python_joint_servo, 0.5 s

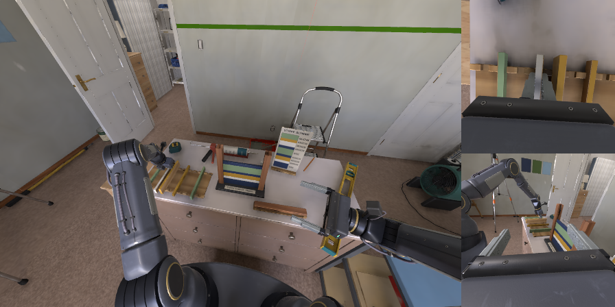R joints 22 6 -9 132 66 82 25, 338 -142 311, 29 95 -7, 94 -28 18, 110. L joints 25 52 -17 65 16 36 -47, 598 509 28, 37 0 -93, 0 -100 0, 11. Torso joints 520. Base. Camera 54 18 739, 72 15 -68, 20 -98 0
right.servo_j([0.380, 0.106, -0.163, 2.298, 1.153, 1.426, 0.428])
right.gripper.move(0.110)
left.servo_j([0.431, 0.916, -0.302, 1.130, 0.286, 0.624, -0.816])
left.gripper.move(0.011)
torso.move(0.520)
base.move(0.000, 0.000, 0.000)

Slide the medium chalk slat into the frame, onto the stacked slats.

left.servo_j([0.363, 0.808, -0.347, 1.151, 0.253, 0.711, -0.743])
left.gripper.move(0.000)
